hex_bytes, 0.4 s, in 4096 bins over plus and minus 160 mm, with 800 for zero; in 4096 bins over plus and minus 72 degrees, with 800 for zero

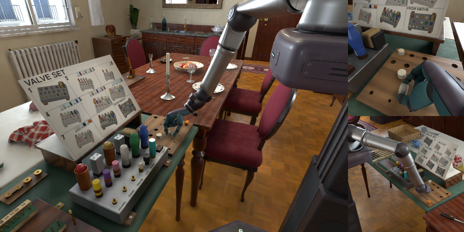R -5 515 761, -20 82 -54, -94 0 35, 10, tips 15 28 124, 16 64 125, 7 43 64, -10 41 57, -21 40 52. Base. Camera 558, 1 49 87, 100 -2 0

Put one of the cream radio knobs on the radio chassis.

80D8017EB800800800FFF80080080080080080080080D7F67F68197E47F98117F2800800800
